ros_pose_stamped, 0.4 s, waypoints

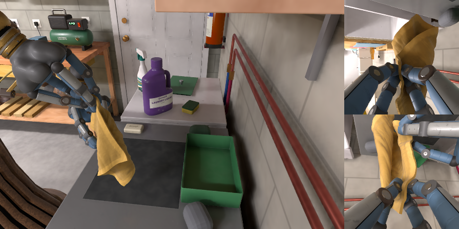R 699 -51 357, 57 31 -76, 22 83 51, 0, tips 0 -10 184, 8 6 176, -6 7 178, -13 -10 182. L 678 -33 221, 58 -71 -39, 39 66 -64, 2, tips 0 9 180, 13 -4 181, 2 -12 181, -11 3 182. Base. Camera 1006 -459 610, -21 82 -52, 97 25 0
right_pose: {position: {x: 0.6991, y: -0.0512, z: 0.3570}, orientation: {x: 0.185, y: 0.920, z: 0.222, w: 0.263}}
right_gripper: {position: 0.0000}
right_thumb: {thumb_x: 0.0000, thumb_y: -0.0102, thumb_z: 0.1837}
right_index: {index_x: 0.0076, index_y: 0.0057, index_z: 0.1762}
right_middle: {middle_x: -0.0059, middle_y: 0.0067, middle_z: 0.1781}
right_ring: {ring_x: -0.0134, ring_y: -0.0098, ring_z: 0.1823}
left_pose: {position: {x: 0.6778, y: -0.0330, z: 0.2208}, orientation: {x: 0.051, y: 0.831, z: -0.406, w: 0.376}}
left_gripper: {position: 0.0017}
left_thumb: {thumb_x: 0.0000, thumb_y: 0.0094, thumb_z: 0.1799}
left_index: {index_x: 0.0125, index_y: -0.0035, index_z: 0.1813}
left_middle: {middle_x: 0.0017, middle_y: -0.0119, middle_z: 0.1806}
left_ring: {ring_x: -0.0111, ring_y: 0.0025, ring_z: 0.1816}
base: {forward: 0.0000, left: 0.0000, turn_left: 0.000}

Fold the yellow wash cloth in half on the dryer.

right_pose: {position: {x: 0.6896, y: -0.0493, z: 0.3531}, orientation: {x: 0.253, y: 0.919, z: 0.206, w: 0.223}}
right_thumb: {thumb_x: 0.0000, thumb_y: 0.0284, thumb_z: 0.1585}
right_index: {index_x: -0.0249, index_y: 0.0001, index_z: 0.1500}
right_middle: {middle_x: -0.0002, middle_y: -0.0307, middle_z: 0.1474}
right_ring: {ring_x: 0.0330, ring_y: 0.0002, ring_z: 0.1460}
left_pose: {position: {x: 0.6632, y: 0.0011, z: 0.2272}, orientation: {x: 0.087, y: 0.860, z: -0.372, w: 0.339}}
left_gripper: {position: 0.0000}
left_thumb: {thumb_x: 0.0000, thumb_y: -0.0200, thumb_z: 0.1593}
left_index: {index_x: -0.0324, index_y: -0.0004, index_z: 0.1465}
left_middle: {middle_x: 0.0001, middle_y: 0.0309, middle_z: 0.1472}
left_ring: {ring_x: 0.0322, ring_y: 0.0004, ring_z: 0.1462}
base: {forward: -0.0002, left: 0.0000, turn_left: 0.000}
